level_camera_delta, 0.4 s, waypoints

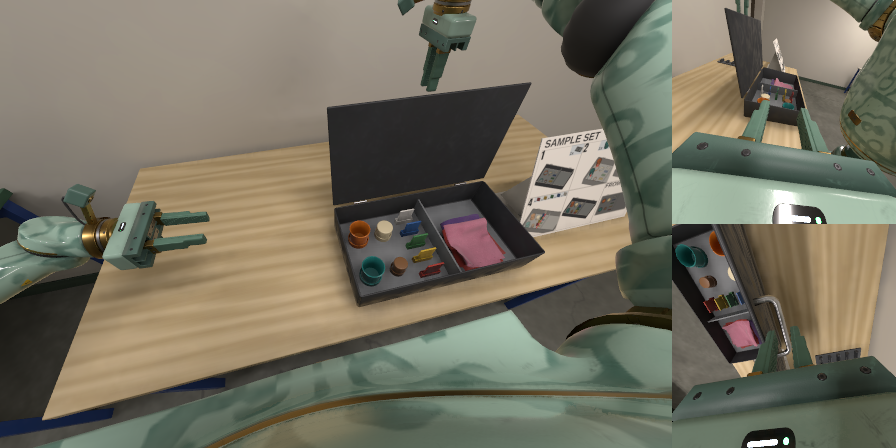R 213 233 556, 2 100 -3, -21 3 98, 19. L -249 339 228, 97 11 21, 22 -1 -98, 40. Base. Head -14 55. Camera 604, 0 82 57, 100 0 0

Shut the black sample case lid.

R501544499499499500500 L500500500 B500500500
